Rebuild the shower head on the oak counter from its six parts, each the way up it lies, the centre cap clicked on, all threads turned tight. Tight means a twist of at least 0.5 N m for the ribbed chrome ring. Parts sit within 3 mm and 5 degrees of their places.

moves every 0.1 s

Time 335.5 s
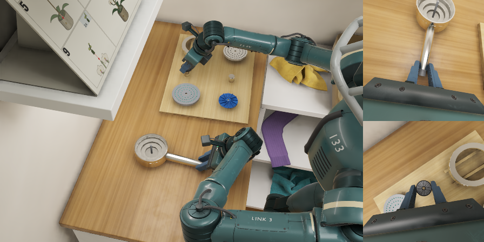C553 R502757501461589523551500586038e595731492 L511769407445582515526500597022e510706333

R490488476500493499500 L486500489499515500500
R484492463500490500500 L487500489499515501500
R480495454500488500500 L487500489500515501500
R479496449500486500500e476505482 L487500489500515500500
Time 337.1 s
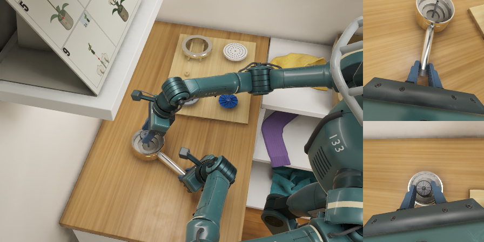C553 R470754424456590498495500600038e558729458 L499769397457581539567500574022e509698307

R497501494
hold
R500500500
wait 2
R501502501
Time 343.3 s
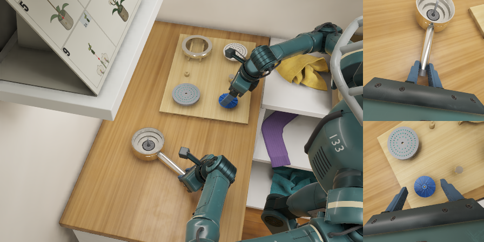C553 R537757469462591517541500591084e618725501 L499769397457582538567500574022e509697308

R500505501500507500500
R500508500500510500500
R500511499500510500500
R500512500500506500500
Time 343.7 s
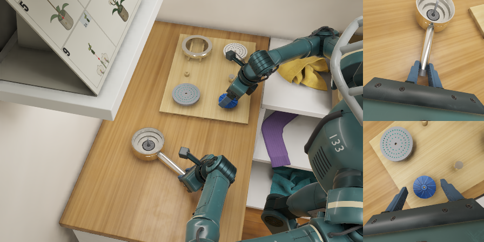C553 R537760469465591522553500585084e616729499 L499769397457582538567500574022e509697308

R501511500
R501508500
R500504500
R499502500
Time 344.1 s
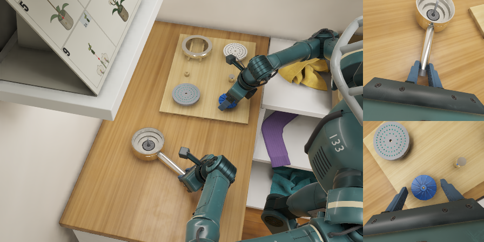C553 R537764469465591523554500584084e617730498 L499769397457582538567500574022e509697308

hold
hold
hold
R500500500500500500470
hold
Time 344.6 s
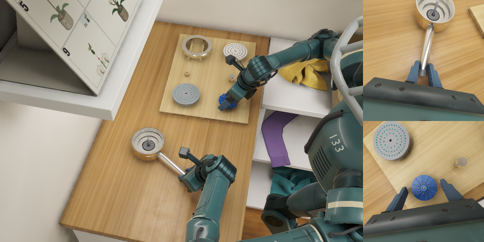C553 R537764469465591523554500584079e617730498 L499769397457582538567500574022e509697308

hold
hold
hold
hold
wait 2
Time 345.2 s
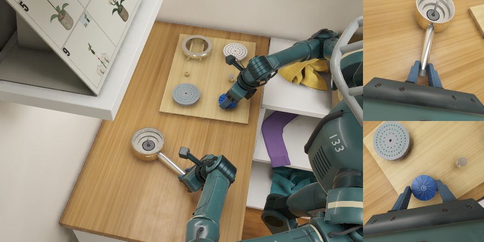C553 R537764469465591523554500584064e617730498 L499769397457582538567500574022e509697308

R500496500
R500492500
R500486500
R499482500
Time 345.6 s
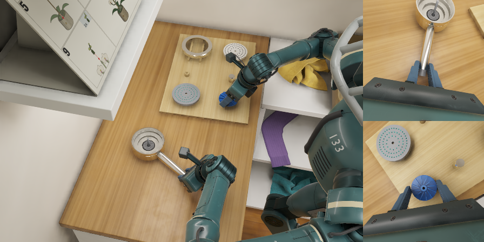C553 R537761469465591523554500584064e616729499 L499769397457582538567500574022e509697308

R494481496500498500500
R487484490500495500500
R473489482500491500500
R461494474500487500500
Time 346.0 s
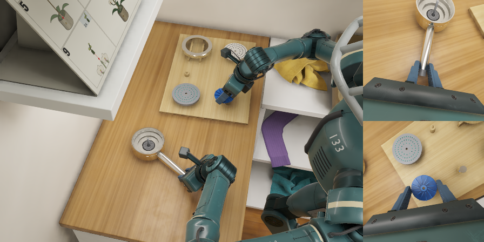C553 R531754464464591520548500588064e606730497 L499769397457582538567500574022e509697308

R453496468500484500500e453498486
R450496466500483500500e452493484
R450496466499482501500
R450498466499482501500
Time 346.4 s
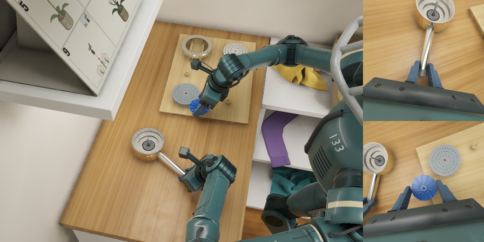C553 R509752450461591510524500597064e585730489 L499769397457582538567500574022e509697308

R450498466500483501500
R451498466500484501500
R454501468500487501500
R458505471499491501500
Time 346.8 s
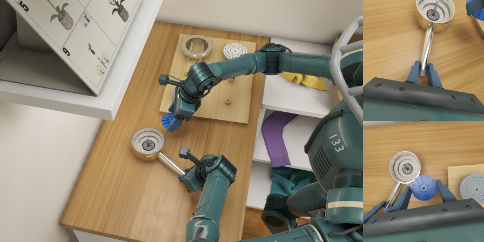C553 R488751435459591501500499600064e568726476 L499769397457582538567500574022e509697308

R462508475499495501500
R467510479
R476508484
R485505490
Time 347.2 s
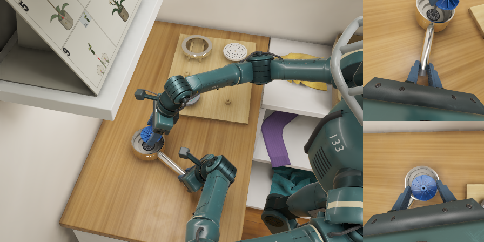C553 R473755426459591498496500600064e558724464 L499769397457582539567500574022e509697308

R493503496
hold
hold
hold
R500501501
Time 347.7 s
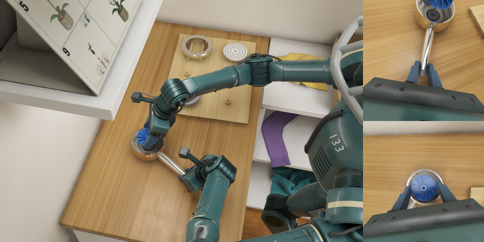C553 R472755425458591498496500600064e557724463 L499769397457582538567500574022e509697308

R501503501
R501505501
R500505500
R500505500
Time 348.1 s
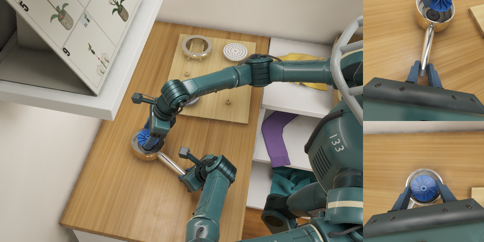C553 R472757425459591498496500600064e558724463 L499769397457582538567500574022e509697308

R500505500
R500505500
R500505500
R500505500
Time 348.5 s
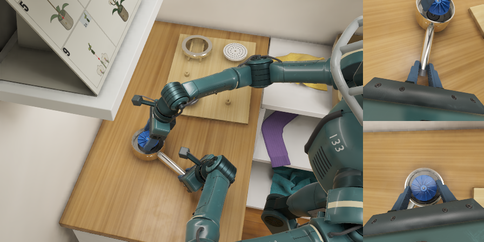C553 R472759425459591498496500600064e558725463 L499769397457582538567500574022e509697308

R500505500
R500504500
R500504500
R500505500
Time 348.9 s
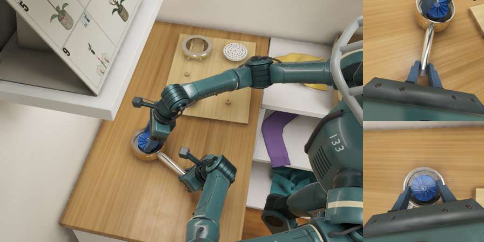C553 R472761425459591498496500600064e559726462 L499769397457582538567500574022e509697308

R500505500
R501505500
R501505500
R500504500
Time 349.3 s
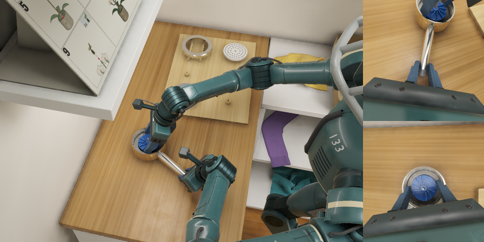C553 R472763425458591498496500600064e559727462 L499769397457582539567500574022e509697308

hold
R500500500
hold
hold
R500500500500500500510
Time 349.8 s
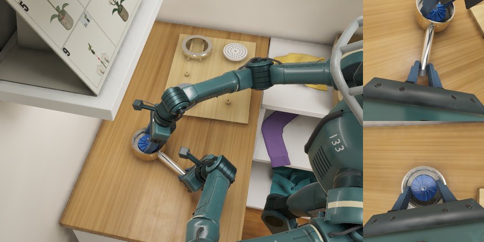C553 R472764425459591498496500600065e559727462 L499769397457582539567500574022e509697308

R500500500500500500503
hold
hold
hold
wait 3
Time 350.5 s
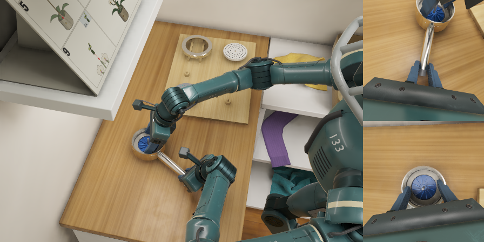C553 R472764425459591498496500600067e559727462 L499769397457582539567500574022e509697308

R500495500
R500489500
R500480501
R502474503500501500500
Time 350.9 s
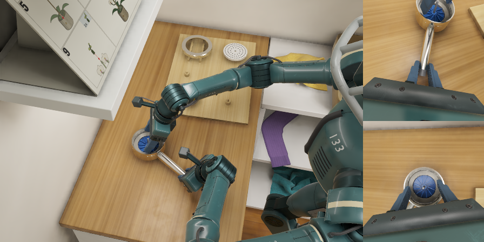C553 R472759425459591498496500600067e558725463 L499769397457582539567500574022e509697308

R508476512500503500500
R516483522500506500539
R524492534500509500500e519506525
R530500543500511500500e527510530
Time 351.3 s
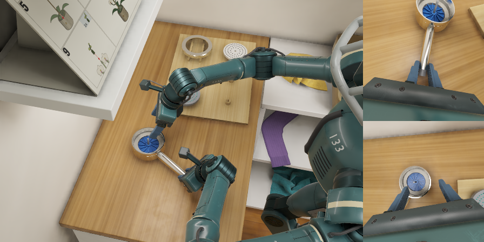C553 R479751434458591502505500600081e563724471 L499769397457582539567500574022e509697308

R533503547500513500500e532509532
R534503547501513500500
R535503548501513499500
R535503548500513500500
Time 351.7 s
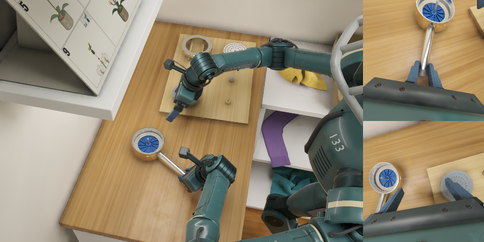C553 R494752455459591511524499597106e578727485 L499769397457582539567500574022e509697308

R535504548500513500500
R535504548500513499500
R535503548500513500500
R535503548501513500500
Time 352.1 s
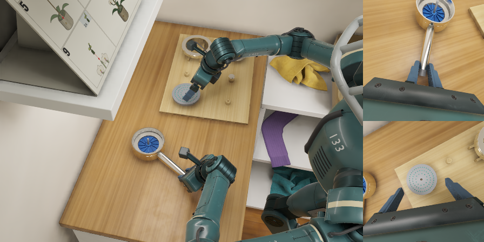C553 R507754474461591517541500591106e596726496 L499769397457582539567500574022e509697308

R535503547500513500500
R535503547500513500500
R536502548501512500500
R535502548501512500500
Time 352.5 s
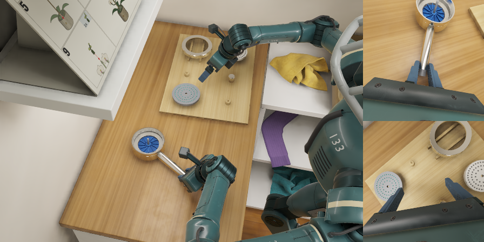C553 R523755495465590525558500581106e616719503 L499769397457582538567500574022e509697308

R535503547500513500500
R535503547500513500500
R534502545500512500500
R532502542500512500500
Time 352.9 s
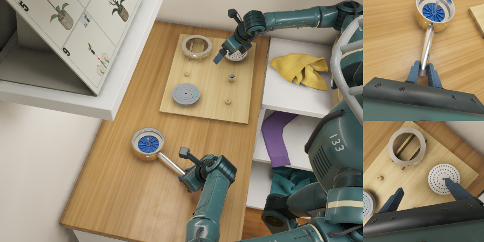C553 R541756518471590532574500567106e632706506 L499769397457582538567500574022e509697308

R524501531500509500500
R515500520501505499500
R507500510
R502501503500501500500
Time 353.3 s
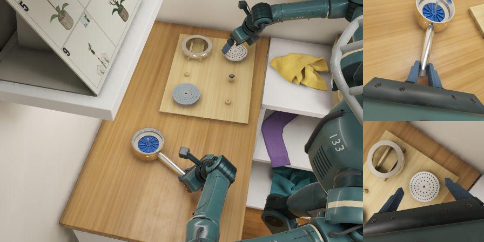C553 R548757528474590535580500560106e637698506 L499769397457582538567500574022e509697308

hold
hold
R499503499
R498507499
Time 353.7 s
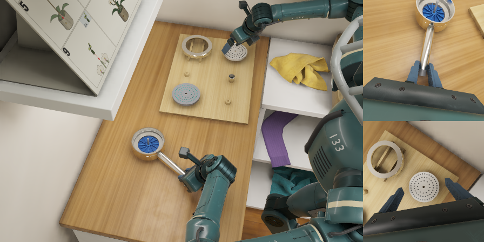C553 R548757528474590535580500559106e637699506 L499769397457582538567500574022e509697308

R498510499
R499512499
R499511500
R500508500
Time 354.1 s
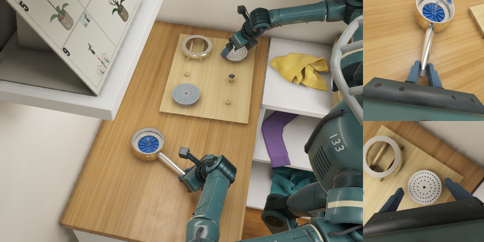C553 R547762528474590535580500559106e636701506 L499769397457582538567500574022e509697308

R500506500
R500504500
hold
hold
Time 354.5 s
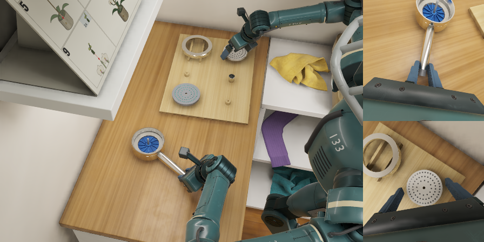C553 R547764528474590535580500559106e636702506 L499769397457582538567500574022e509697308

hold
R500500500500500500472
hold
hold
hold
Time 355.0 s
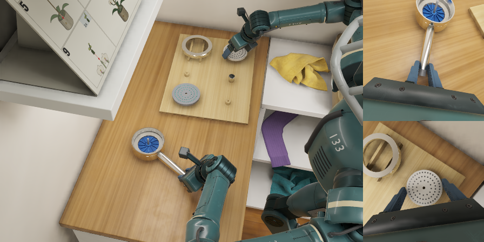C553 R548764528474590535580500559089e636702506 L499769397457582538567500574022e509697308

hold
hold
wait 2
R500497500
R500493500
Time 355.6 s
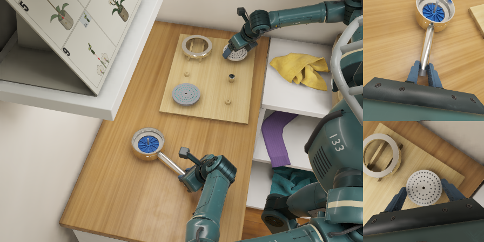C553 R548763528474590535580500559088e636702506 L499769397457582538567500574022e509697308

R500487500
R499483499
R497482496500498500500
R492483490500496500500
